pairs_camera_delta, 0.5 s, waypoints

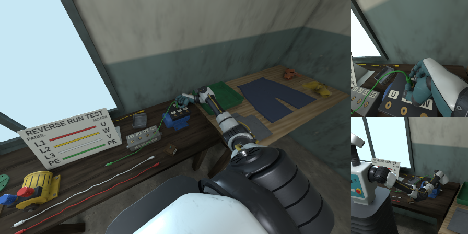R 7 -78 812, -73 63 25, -44 -72 54, 8, tips 18 31 106, 18 64 108, 6 44 73, -10 41 65, -22 40 58. Base. Head -33 49. Camera 1526, 0 -65 -76

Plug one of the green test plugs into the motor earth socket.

position x=-2 y=-8 z=-13 rotation rx=-4.3 ry=-1.0 rz=+0.6 grip=-7 thumb thumb_x=-1 thumb_y=+5 thumb_z=+0 index index_x=+0 index_y=-5 index_z=+0 middle middle_x=+0 middle_y=+0 middle_z=+1 ring ring_x=+0 ring_y=+0 ring_z=+2 little little_x=+0 little_y=+0 little_z=+1 | base forward=+0 left=+0 turn_left=+0.0
